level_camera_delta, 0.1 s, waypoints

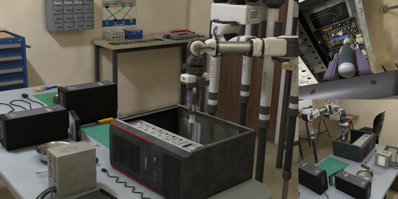R 180 498 1649, -1 100 -1, 82 2 57, 31. Base. Camera 731, 0 28 96, 100 -1 0

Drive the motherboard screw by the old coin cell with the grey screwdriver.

R498503499500564500491 B500500500
